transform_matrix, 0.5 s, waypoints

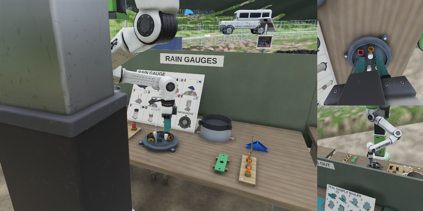R 593 45 87, 0 0 -100, -98 -20 0, 34. Base. Camera -340 -272 548, 88 35 -33, 36 -93 0
matrix: 0.204 -0.979 -0.002 0.593 -0.979 -0.204 -0.001 0.045 0.001 0.002 -1.000 0.087; gripper: 0.034
base: 0.000 0.000 0.000

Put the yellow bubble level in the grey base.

matrix: 0.739 -0.674 0.001 0.606 -0.674 -0.739 -0.003 0.127 0.003 0.002 -1.000 0.090
